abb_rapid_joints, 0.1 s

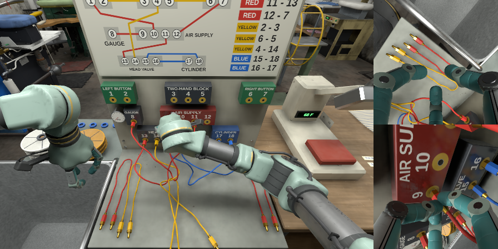R joints 61 8 -70 100 41 -101 -62, 625 70 1093, 83 19 -53, -56 29 -78, 1, tips 0 2 139, 11 5 146, -10 5 146. L joints 95 57 -91 127 129 -120 0, 403 289 1100, 5 13 -99, 34 93 14, 27, tips 0 22 147, 18 -11 146, -18 -10 146. Torso joints 487. Base. Head 0 40. Camera 108 3 1532, 76 0 -65, 0 -100 0
T_ROB_R: MoveAbsJ [60.8,7.8,-69.6,99.9,40.5,-100.7,-61.8], vmax, fine, tool0;
T_ROB_R: g_MoveTo 1.1;
T_ROB_R: Set_thumb [0.0,1.7,139.0];
T_ROB_R: Set_index [11.4,4.6,146.0];
T_ROB_R: Set_middle [-10.4,5.2,145.9];
T_ROB_L: MoveAbsJ [94.5,56.9,-90.9,126.5,129.1,-119.7,-0.1], vmax, fine, tool0;
T_ROB_L: g_MoveTo 27.0;
T_ROB_L: Set_thumb [0.0,22.0,146.9];
T_ROB_L: Set_index [18.2,-11.1,146.3];
T_ROB_L: Set_middle [-18.5,-10.3,146.3];
Set_torso [486.6];
Set_base [0.0,0.0,0.0];
Set_head [0.1,40.3];

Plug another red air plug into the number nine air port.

T_ROB_R: MoveAbsJ [61.5,7.9,-69.9,97.6,37.6,-97.6,-62.3], vmax, fine, tool0;
T_ROB_R: g_MoveTo 27.0;
T_ROB_R: Set_thumb [0.0,14.1,129.5];
T_ROB_R: Set_index [-21.9,-12.5,116.8];
T_ROB_R: Set_middle [21.8,-12.3,116.8];
T_ROB_L: MoveAbsJ [94.4,56.7,-90.9,126.2,129.0,-119.7,-0.3], vmax, fine, tool0;
T_ROB_L: g_MoveTo 27.2;
T_ROB_L: Set_thumb [0.0,22.7,147.3];
T_ROB_L: Set_index [18.9,-11.0,145.9];
T_ROB_L: Set_middle [-18.5,-10.4,146.3];
Set_base [0.1,0.0,0.0];
